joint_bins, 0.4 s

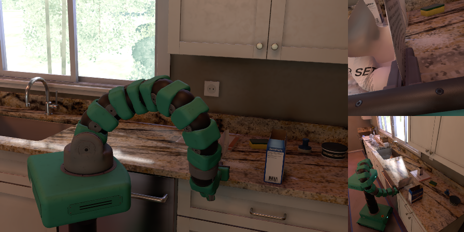R joints 18 23 29 30 65 21 -8, 564 4 39, 70 71 -5, 71 -70 3, 2. Torso joints 422. Camera -260 -1191 619, 44 86 -26, 89 -45 3

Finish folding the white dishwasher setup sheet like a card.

129 128 127 129 131 128 75 0 127
